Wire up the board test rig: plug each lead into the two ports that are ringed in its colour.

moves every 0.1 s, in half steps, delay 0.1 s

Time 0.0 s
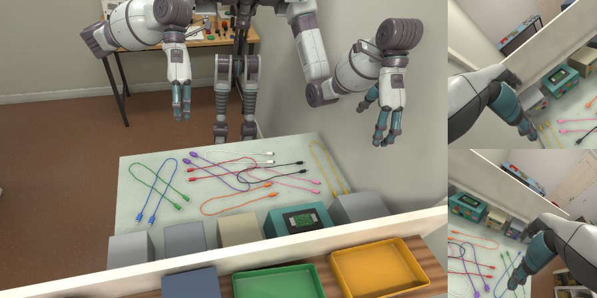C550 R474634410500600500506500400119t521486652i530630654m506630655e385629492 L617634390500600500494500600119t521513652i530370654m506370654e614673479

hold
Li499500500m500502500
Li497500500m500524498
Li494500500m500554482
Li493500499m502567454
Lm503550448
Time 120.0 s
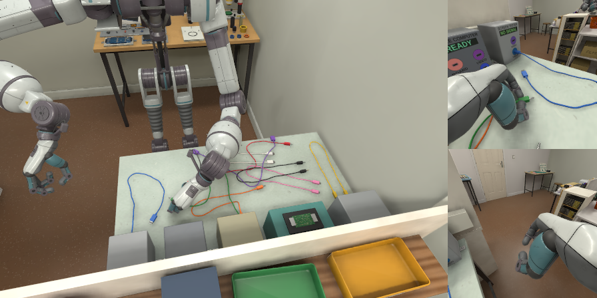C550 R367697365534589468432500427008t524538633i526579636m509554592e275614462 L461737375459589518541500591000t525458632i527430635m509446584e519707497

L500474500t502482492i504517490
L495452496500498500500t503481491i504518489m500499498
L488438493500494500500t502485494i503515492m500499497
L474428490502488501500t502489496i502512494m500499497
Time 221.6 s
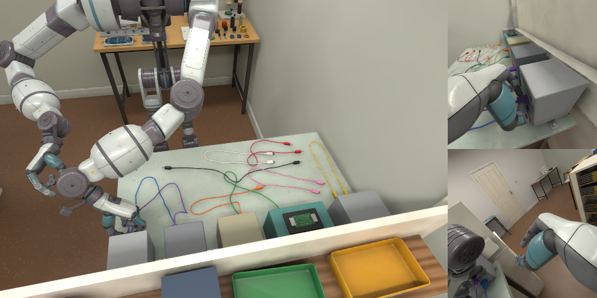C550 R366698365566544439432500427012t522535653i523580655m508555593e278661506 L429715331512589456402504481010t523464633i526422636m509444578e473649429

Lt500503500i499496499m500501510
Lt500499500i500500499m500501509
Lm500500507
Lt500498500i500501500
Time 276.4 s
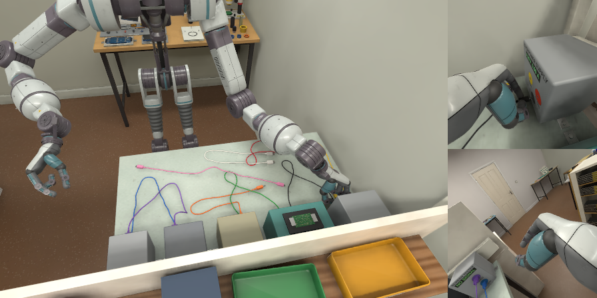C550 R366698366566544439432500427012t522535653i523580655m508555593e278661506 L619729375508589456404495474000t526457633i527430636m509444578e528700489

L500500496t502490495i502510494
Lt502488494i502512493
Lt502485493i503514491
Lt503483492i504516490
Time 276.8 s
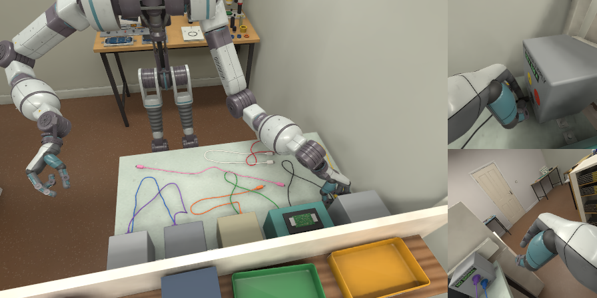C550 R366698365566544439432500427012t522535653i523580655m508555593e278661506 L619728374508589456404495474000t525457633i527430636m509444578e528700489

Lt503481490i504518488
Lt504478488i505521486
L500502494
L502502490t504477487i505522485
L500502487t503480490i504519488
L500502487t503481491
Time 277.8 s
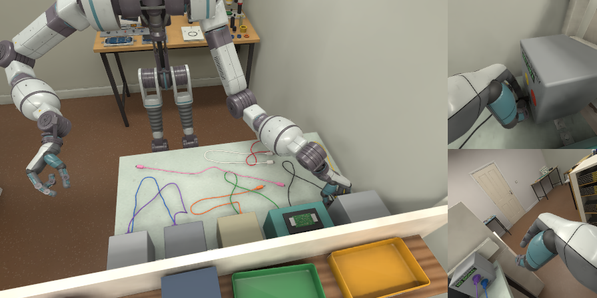C550 R366698366566544439432500427012t522535653i523580655m508555593e278661506 L619729372508589455404495474000t525456633i528430636m509444578e529699487

L500500487
L501502485
L499502485
L500502483t503477487
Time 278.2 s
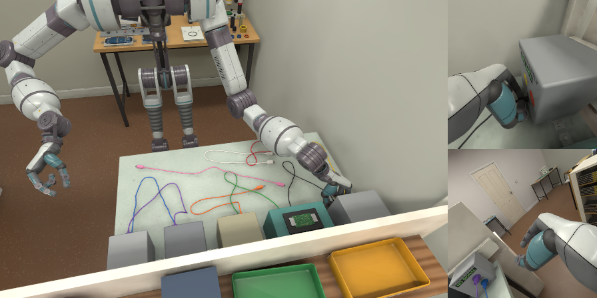C550 R366697366566544439432500427012t522535653i523580655m508555593e278661506 L619729372508589455404495473000t524456633i527429636m509444578e529698486

hold
hold
L500502487
hold
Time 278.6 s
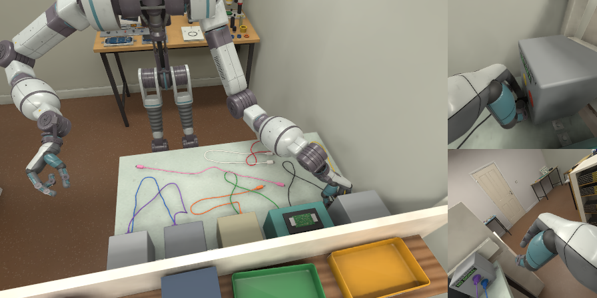C550 R366697366566544438432500427012t522535653i523580655m508555593e278661506 L620729371508589455404495473000t522456633i527429636m509444578e529698486

hold
L500502489
L499502491
L500500494
L500500496
L499500497
L499500497t505478488i505522486
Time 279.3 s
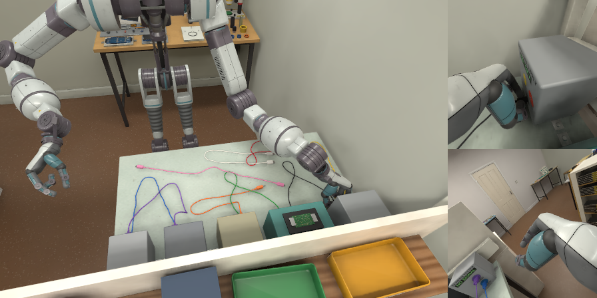C550 R366698366566544438432500427012t522535653i523580655m508555593e278661506 L620728371508589455404495473000t523456633i527429636m509444578e529698486

Lt502489495i502511494
Lt500501500i500501500
Li500499500
hold
Lt500501500i500499500
Lt500502500i500499500
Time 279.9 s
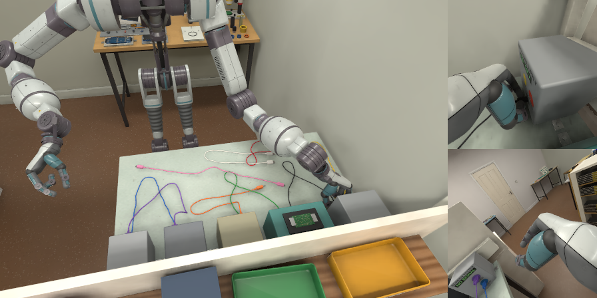C550 R366698366566544439432500427012t522535653i523580655m508555593e278661506 L619728371508589455404495474001t522457633i527427637m509444578e529698486

Lt500506500i499495499m500500502
Lt501506500i499493499m500501507
Lt501503500m500502509
Lt502500500i500498499m500502509
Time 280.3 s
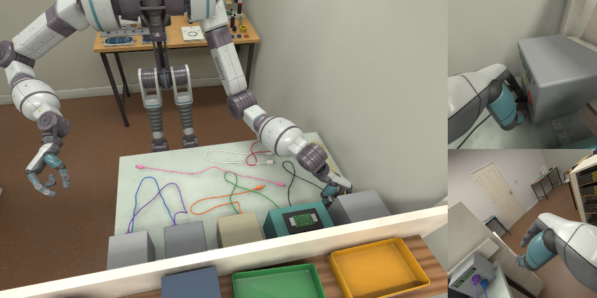C550 R366698365566544439432500427012t522535653i523580655m508555593e278661506 L619729371508589456404495474007t522462633i526423636m509445581e529698486

Lm499500507
Li500501500m499499505
hold
Lm500500502
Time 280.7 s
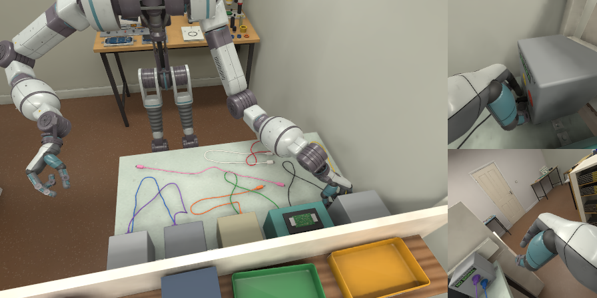C550 R366698365566544439432500427012t522535653i523580655m508555593e278661506 L619729371508589456404495474008t524462633i526421635m508446591e529698486

Li500501500
L499496502t500503500i500498500
L498484512t500506500i499494499
L495470524t500507501i499493500e505508521
L491454535500504500500t500505500
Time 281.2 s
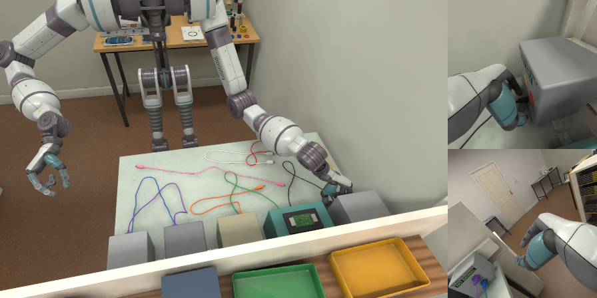C550 R366698365566544439432500427012t522535653i523580655m508555593e278661506 L619727372508589456404495474013t524466633i526418635m508446592e529699487

L488444543500510500500
L480434548502518501500t500501500
L471424549501526498500
L463416548501530498500
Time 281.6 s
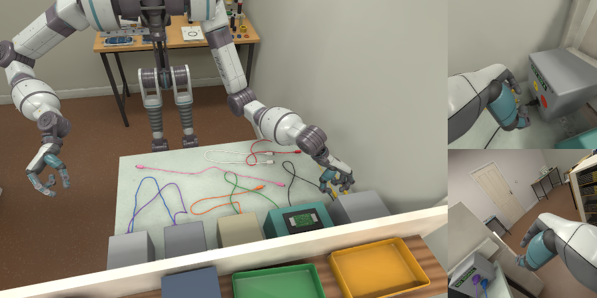C550 R366698365566544439432500427012t522535653i523580655m508555593e278661506 L616715381505589455402496482018t524469633i525414635m508446593e530702494

L458416550501532498500e524510556
L456414548500532500500e528504551
L455414547500534500500
L453414545500534500500
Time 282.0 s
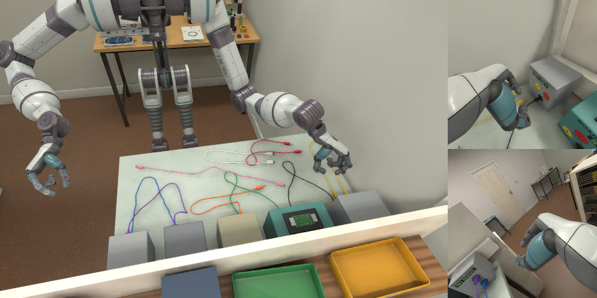C550 R366698365566544439432500427012t522535653i523580655m508555593e278661506 L607698391497589455400498503018t524469633i525414635m508446593e533704506

L455414545501534498500
L456416543501532498500
L458418544500530500500
L462428539502528501500
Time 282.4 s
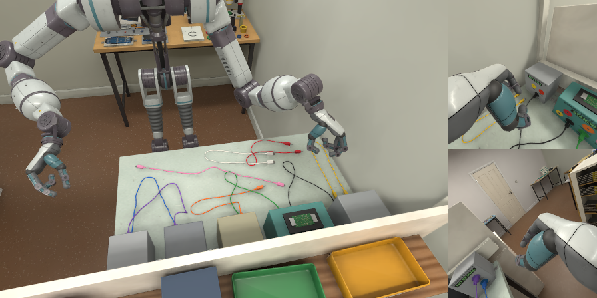C550 R366698365566544439432500427012t522535653i523580655m508555593e278661506 L598681400489589456403500524018t524469633i525414635m508446593e539704513

L468438533502524501500
L476450525502518501500
L482464519499512502500
L489478511
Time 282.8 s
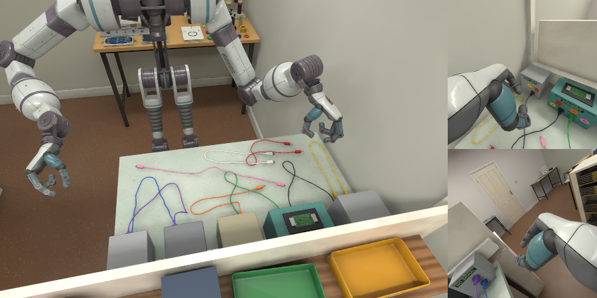C550 R366698366566544439432500427012t522535653i523580655m508555593e278661506 L592669407484590459407501538018t524469633i525414635m508446593e543702515

L494490504
hold
hold
hold
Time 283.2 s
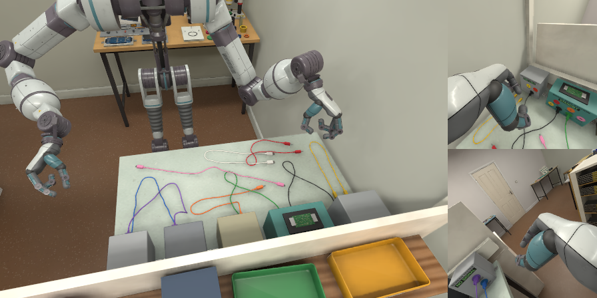C550 R366698365566544439432500427012t522535653i523580655m508555593e278661506 L591667407482589459408500539018t524469633i525414635m508446593e544701515

L512518496500492500500t500498500i500502500
L526536493500484500500t500498499i500502499e489508507
L534550489497472501500t501491497i502508497m500500498e477514504
L537550488496466500500t500498500i500502500m500500501
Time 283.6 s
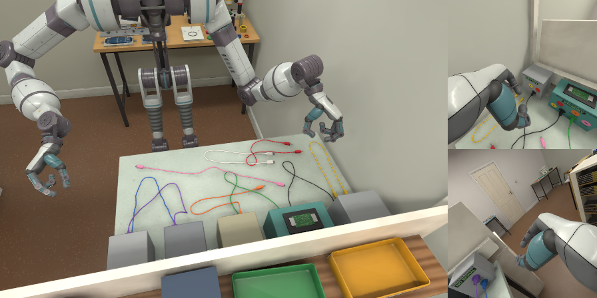C550 R366698366566544439432500427012t522535653i523580655m508555593e278661506 L594672407485589458405500533016t524468633i525416635m508446593e543702516

L537552486496462500500t500496499i500505499m500500499
L537554486496460499500t499504502i499498502m500500501
L535552485496460499500t500501500i500502500
L535554487496460499500t500502501i500498501
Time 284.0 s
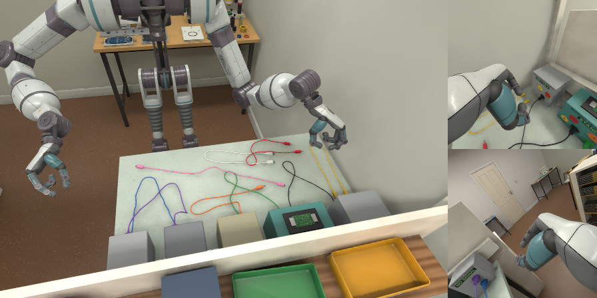C550 R366698365566544439432500427012t522535653i523580655m508555593e278661506 L602682404496588452400499507011t524465633i526419635m508446592e536705514

L537552488496460499500
L537554486496460499500
L535554485496462499500
L535554485497462497500e475502469
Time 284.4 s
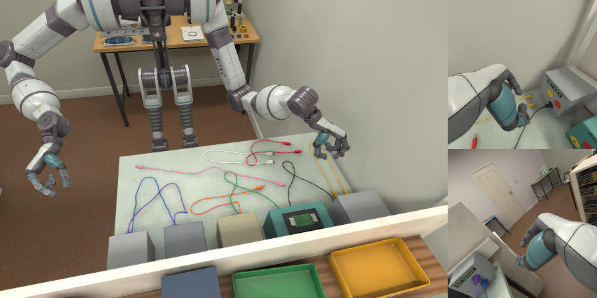C550 R366698365566544439432500427012t522535653i523580655m508555593e278661506 L610693401509587451402499481013t524466633i526418635m508446592e529707509

L537552486495460496500e478498466
L537552486495460496500e481496461
L535554485497460497500e480492456
L536554484497460497500
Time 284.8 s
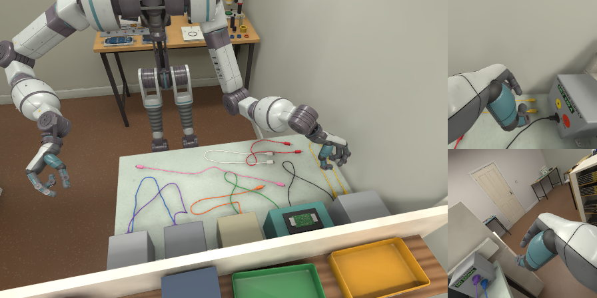C550 R366698365566544439432500427012t522535653i523580655m508555593e278661506 L618703398523585452410499456013t524466633i526418635m508446593e524707502

L538552484497460497500
L536554484497460497500e509478459
L535556485497460497500e528474466
L537556488498460495500e526470459
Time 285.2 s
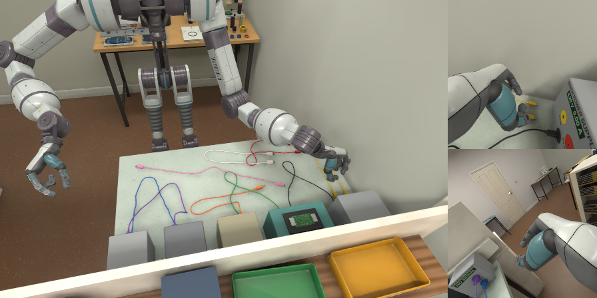C550 R366698365566544439432500427012t522535653i523580655m508555593e278661506 L625714395536584459425499433013t524466633i526418635m508446593e523704493

L533558487499462497500e512468445
L527556485499466497500
L522550487499476497500
L514542490499488497500
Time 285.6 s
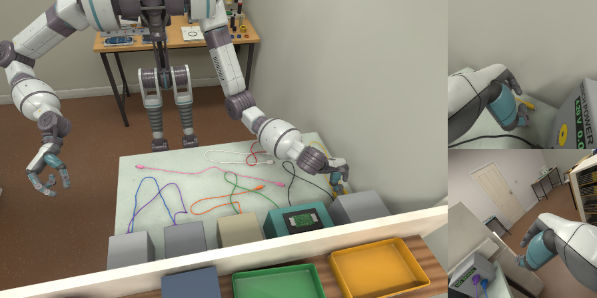C550 R366698365566544439432500427012t522535653i523580655m508555593e278661506 L632726393547582468444500417013t524466633i526418635m508446593e526698483

L510526497500496500500
L504510500
hold
L498500499500500500500
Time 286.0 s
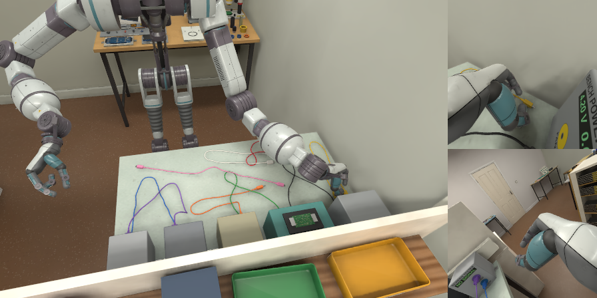C550 R366698366566544439432500427012t522535653i523580655m508555593e278661506 L634730392549582470447500415013t524466633i526418635m508446593e527695480

hold
hold
hold
L513506494
L524514488
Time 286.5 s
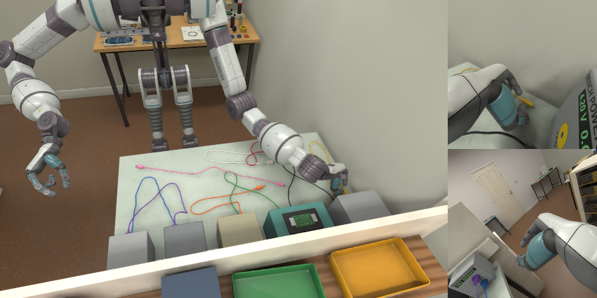C550 R366698365566544439432500427012t522535653i523580655m508555593e278661506 L633730392549582470447500415013t524466633i526418635m508446593e527695480

L527522485
L522528487
L514528492
L505524498
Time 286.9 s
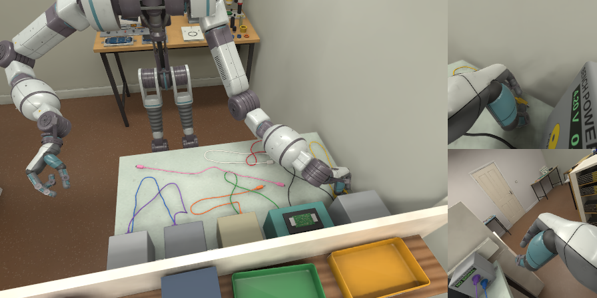C550 R366698365566544439432500427012t522535653i523580655m508555593e278661506 L638734389549582470447500415013t524466633i526418635m508446593e530692476

L500516500
hold
hold
Lt499499500i500502500
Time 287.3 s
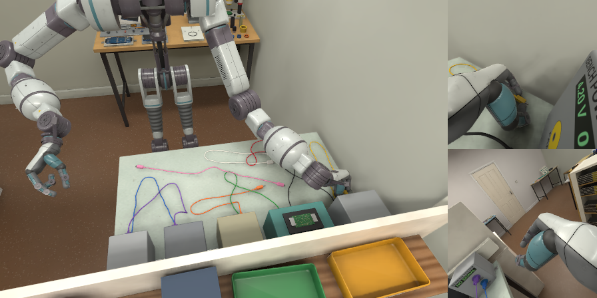C550 R366698366566544439432500427012t522535653i523580655m508555593e278661506 L639737389549582469447500415013t525465633i526418635m508446593e531691476

Lt499495500i500505500
hold
Li500505500
Li501505500
